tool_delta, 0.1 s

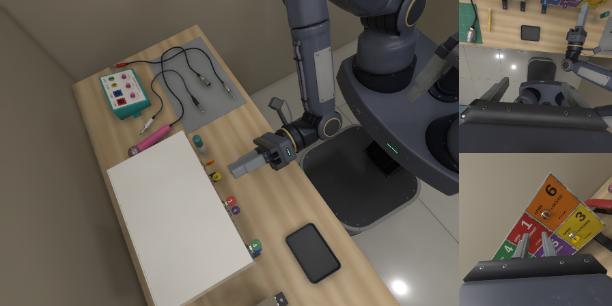R -50 544 198, -88 0 -48, -32 75 58, 26. L 229 294 147, 0 100 0, -48 0 88, 110. Camera 1563, -11 91 40, 99 11 0

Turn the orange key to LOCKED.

R522520505500500448500 L500500500500500500500
